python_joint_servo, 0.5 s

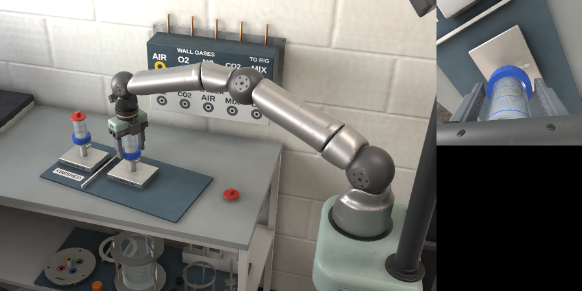R joints 24 67 37 44 -35 77 -145, 737 -144 958, 0 0 -100, -56 -83 0, 67. Torso joints 563. Base. Camera 130 1151 1890, 21 -81 -54, -97 -25 1
arm.servo_j([0.425, 1.174, 0.649, 0.761, -0.610, 1.344, -2.526])
arm.gripper.move(0.067)
torso.move(0.563)
base.move(0.000, 0.000, 0.000)

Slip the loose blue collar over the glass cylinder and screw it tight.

arm.gripper.move(0.046)
